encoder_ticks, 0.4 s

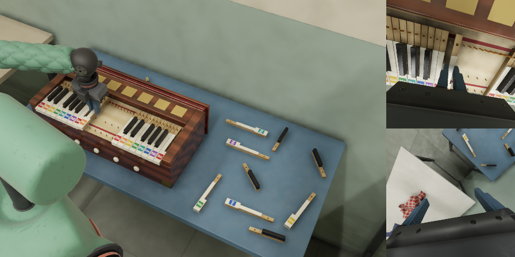R joints 119 57 -105 88 -75 100 -130, 809 -461 438, 0 0 -100, 35 94 0, 110. L joints 109 92 -115 140 85 -87 -114, 456 439 150, 0 0 -100, 31 -95 0, 11. Torso joints 573. Camera -18 -520 1243, 46 46 -76, 72 -69 1
3404,2695,853,3044,1198,3186,573,110,3293,3097,739,3639,3014,1061,754,11,573

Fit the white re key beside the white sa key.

3404,2695,853,3044,1198,3186,573,110,3286,3096,735,3638,3007,1069,754,0,573
